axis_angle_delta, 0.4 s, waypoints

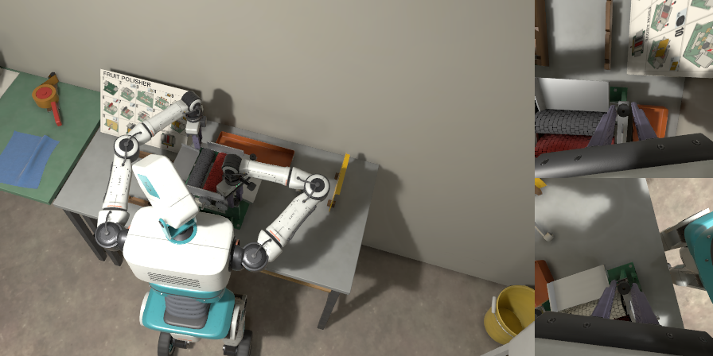R 339 -115 153, 0 0 -100, -81 58 0, 34. L 595 90 153, 1 0 -100, 100 6 1, 36. Base. Camera -559 -346 1832, 52 6 -85, 15 -99 2

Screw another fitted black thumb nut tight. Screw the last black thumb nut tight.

right position: 0.0 0.0 0.0; rotation: 0.04 -0.05 1.00 0.7; gripper: 0.0
left position: 0.0 0.0 -0.1; rotation: -0.01 -0.02 1.00 0.7; gripper: 0.0
base: 0.0 0.0 0.0
